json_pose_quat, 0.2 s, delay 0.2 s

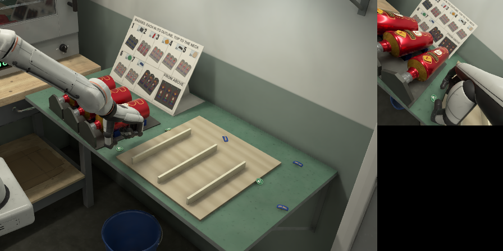R 535 -19 31, 1 1 -100, 96 29 2, 20, tips 24 38 155, 24 96 157, 9 62 105, -14 57 94, -31 55 84. Base. Camera -87 -1138 949, 53 65 -55, 80 -60 7
{"arm": {"position": [0.535, -0.019, 0.031], "rotation": [0.002, 0.597, 0.802, 0.008], "gripper": 0.020, "thumb": [0.024, 0.038, 0.155], "index": [0.024, 0.096, 0.157], "middle": [0.009, 0.062, 0.105], "ring": [-0.014, 0.057, 0.094], "little": [-0.031, 0.055, 0.084]}, "base": [0.000, 0.000, 0.000]}

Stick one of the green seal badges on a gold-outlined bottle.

{"arm": {"position": [0.536, -0.018, 0.031], "thumb": [0.024, 0.037, 0.155], "middle": [0.009, 0.061, 0.104], "ring": [-0.014, 0.057, 0.093], "little": [-0.030, 0.055, 0.084]}}
